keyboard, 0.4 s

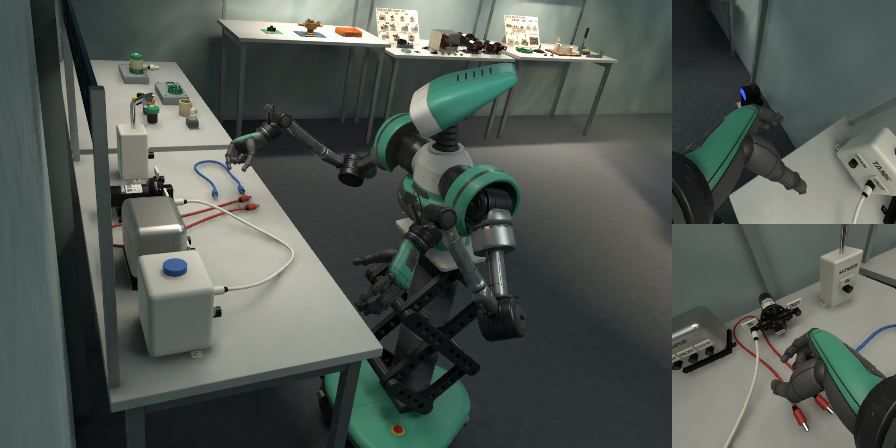R -213 767 1730, -7 65 -76, -97 12 19, 19, tips 15 23 125, 15 70 126, 6 44 75, -10 40 67, -22 39 59. L 143 691 1041, -79 61 11, -7 -26 96, 96, tips 15 12 123, 21 -106 124, 4 -106 125, -13 -107 122, -28 -104 102. Base. Camera 918, 6 47 88, 99 -13 0

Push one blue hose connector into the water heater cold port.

R> a8 f11 w78 i3 q15 j3
